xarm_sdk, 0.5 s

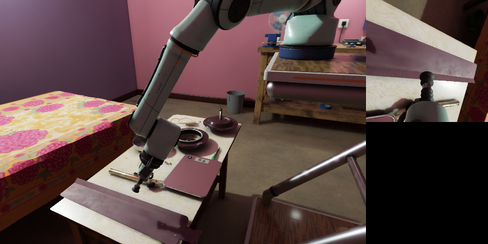R 677 434 78, 35 41 -84, 73 45 52, 40. Camera 320 824 525, 40 -82 -40, -91 -42 -3
arm.set_servo_cartesian([676.7, 433.5, 77.6, 148.3, -8.1, 126.7])
arm.set_gripper_position(850)

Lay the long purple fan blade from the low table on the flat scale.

arm.set_servo_cartesian([675.6, 435.7, 62.2, 155.5, -6.2, 126.2])
arm.set_gripper_position(0)
